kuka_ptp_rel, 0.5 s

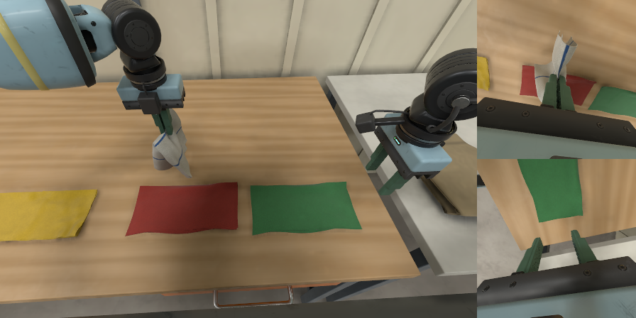R joints 143 62 -121 122 -82 79 -34, 420 -303 961, 0 -1 -100, 100 0 0, 50. L joints 128 28 -102 86 101 -85 57, 558 142 987, 1 0 -100, 1 -100 0, 3. Torso joints 421. Base. Head -3 50. Camera 182 -4 1324, 64 -3 -77, -5 -100 0

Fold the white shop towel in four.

R: PTP_REL {A1 -0.21, A2 -0.03, A3 -0.13, A4 -0.04, A5 -0.13, A6 -0.18, A7 -0.02}
L: PTP_REL {A1 1.16, A2 2.34, A3 0.57, A4 4.36, A5 0.42, A6 -0.83, A7 2.06}
L: GRIP(0.0)
SET_torso({t1 1.1})
